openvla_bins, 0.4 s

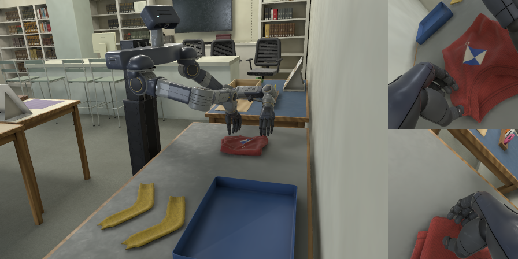R 196 10 1655, 1 98 21, 33 -20 92, 32, tips 13 23 124, 23 70 126, 3 70 126, -13 71 122, -28 71 110. L 364 17 1608, 1 98 20, 33 -19 93, 30, tips 15 -25 124, 21 -68 126, 4 -70 125, -13 -70 122, -29 -72 110. Base. Camera 599, -5 -94 -32

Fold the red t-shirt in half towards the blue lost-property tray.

129 128 130 128 128 128 99 128 129 129 127 128 128 129 127 128 128 129 128 129 129 128 129 129 129 128 128 128 97 128 126 128 128 128 128 128 130 128 128 128 128 128 126 128 128 128 128
